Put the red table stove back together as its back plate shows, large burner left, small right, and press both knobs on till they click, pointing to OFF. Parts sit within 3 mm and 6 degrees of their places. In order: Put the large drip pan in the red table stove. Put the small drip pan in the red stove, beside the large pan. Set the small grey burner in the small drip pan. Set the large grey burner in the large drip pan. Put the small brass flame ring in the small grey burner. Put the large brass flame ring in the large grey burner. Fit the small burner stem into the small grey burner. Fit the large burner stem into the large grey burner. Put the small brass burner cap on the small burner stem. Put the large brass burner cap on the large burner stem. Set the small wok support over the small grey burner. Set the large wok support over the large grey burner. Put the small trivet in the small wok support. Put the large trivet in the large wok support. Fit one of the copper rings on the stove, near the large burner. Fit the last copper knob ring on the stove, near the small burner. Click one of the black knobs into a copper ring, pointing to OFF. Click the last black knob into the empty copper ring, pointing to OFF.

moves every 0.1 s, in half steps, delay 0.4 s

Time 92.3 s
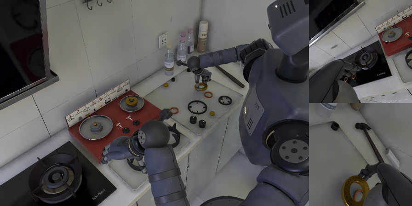C543 R561743551509599487554506584067t516507624i524589625m506589625r491540559l479540553e619669522 L477669369499600500588500452096t515512623i521394624m504394625r487393622l472396602e521658289

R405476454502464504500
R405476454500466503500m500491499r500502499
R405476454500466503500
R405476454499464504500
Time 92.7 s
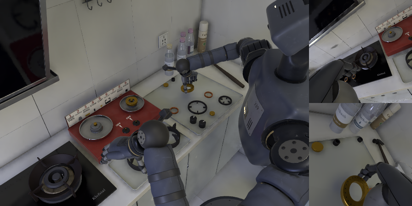C543 R540738542511599491531505595067t515507624i525589625m506588625r490541557l478541552e606668527 L477669369499600500588500452096t515512623i521394624m504394625r487393622l472396602e521659289

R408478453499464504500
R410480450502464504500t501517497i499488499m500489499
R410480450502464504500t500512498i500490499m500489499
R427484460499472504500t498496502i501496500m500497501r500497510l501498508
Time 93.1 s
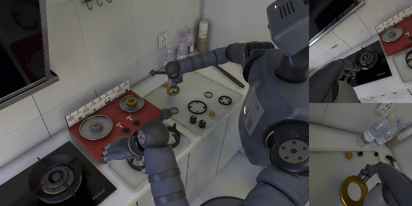C543 R519734532512599495505504600061t515511624i524587625m506586625r490543556l478541551e593674526 L477669369499600500588500452096t515512623i521394624m504394625r487393622l472396602e521659289

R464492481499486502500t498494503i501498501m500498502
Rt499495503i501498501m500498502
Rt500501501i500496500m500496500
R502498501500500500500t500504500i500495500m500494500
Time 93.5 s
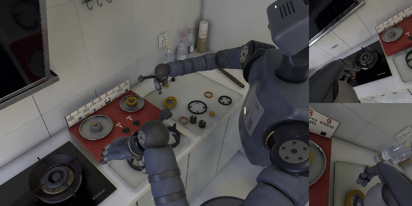C543 R500729522510599499478503598020t517535621i523569624m506571624r490543556l478541551e580680521 L477669368499600500588500452096t515512623i521394624m504394625r487393622l472396602e521659289

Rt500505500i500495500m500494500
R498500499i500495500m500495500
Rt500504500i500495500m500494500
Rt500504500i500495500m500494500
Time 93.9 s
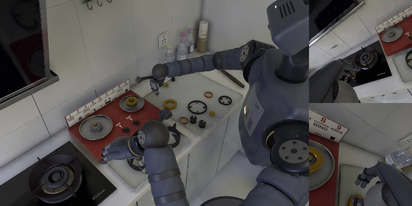C543 R498728521510599499475504597023t515530625i524567625m506569625r490540566l479539559e577681520 L477669369499600500588500452096t515512623i521394624m504394625r487393622l472396602e521659289

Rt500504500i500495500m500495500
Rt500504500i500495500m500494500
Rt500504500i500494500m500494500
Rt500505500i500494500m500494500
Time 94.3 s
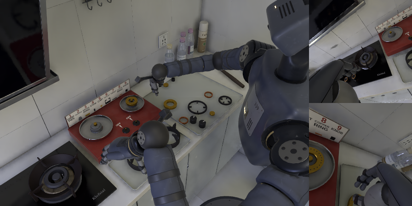C543 R497728521510599499475504597012t515534624i524561625m506562626r490540566l479539559e577681520 L477669368500600500588500452096t515512623i521394624m504394625r487393622l472396602e521659289

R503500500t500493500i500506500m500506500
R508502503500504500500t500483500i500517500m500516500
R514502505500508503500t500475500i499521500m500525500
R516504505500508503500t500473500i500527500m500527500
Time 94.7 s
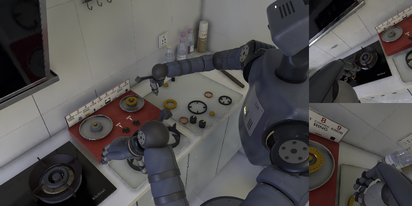C543 R498728521510599499475504597000t515539625i524555626m506555626r490540566l479539559e577681520 L477669368500600500588500452096t515512623i521394624m504394625r487393622l472396602e521659289

R516504505500508503500t500472500i500528500m500527500
R516506505500508503500t500479499i500522499m500519499
R518508506500508503500m500511499
R521516508500510503500
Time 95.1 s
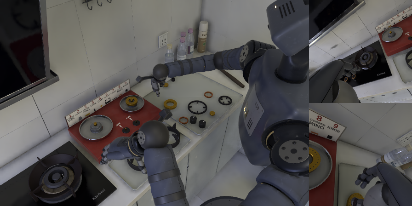C543 R499729521509600499478503598035t515522625i524571626m506573626r490540566l479539559e578681520 L477669369500600500588500452096t515512623i521394624m504394625r487393622l472396602e521659289

R524520508500512503500i500501500
R524524508500512503500
R524524508500512503500
R525524506500512503500
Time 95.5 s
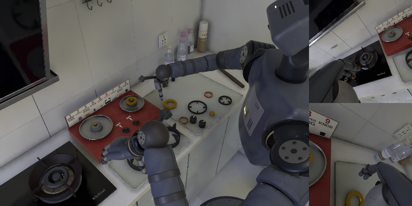C543 R503730523507600498484503599084t515497624i524596625m506596625r490540566l479539559e581681521 L477669368500600500588500452096t515512623i521394624m504394625r487393622l472396602e521659289

R525524506502512504500
R524526508502512504500
R522526507502512501500
R522526507502512501500
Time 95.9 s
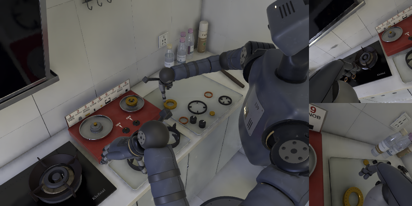C543 R508736524505600498493502600085t515496624i524597625m506597625r490540566l479539559e585682521 L477669369500600500588500452096t515512623i521394624m504394625r487393622l472396602e521659289

R520526507500510503500
R516522505500508503500
R512518504502506501500
R510516503502504501500
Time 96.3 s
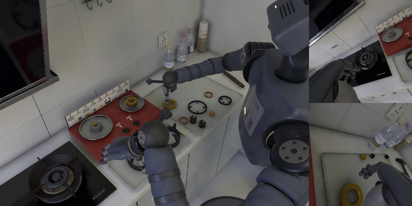C543 R513741526502600499502501600085t515496624i524597625m506597625r490540566l479539559e589683520 L477669369500600500588500452096t515512623i521394624m504394625r487393622l472396602e521659289

R509516502502504501500e504498501
R508516503
R506512502500502500500
R503508500
